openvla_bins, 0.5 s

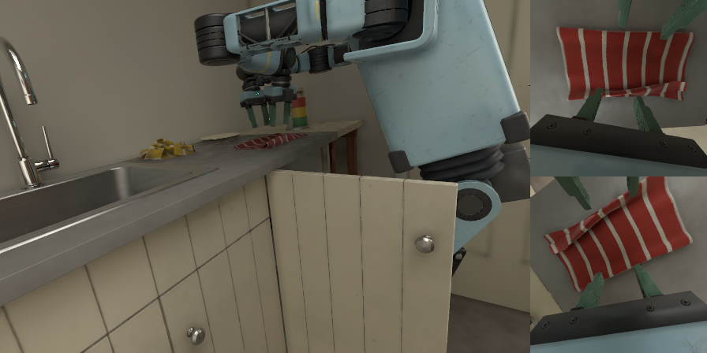R -16 -206 1064, 26 96 10, -76 26 -59, 55. L 50 -191 965, -1 91 41, 75 -26 60, 55. Base. Camera 1064, -12 -96 -26

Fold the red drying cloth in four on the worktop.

122 142 120 119 86 114 127 129 133 148 125 85 118 127 128 128 128
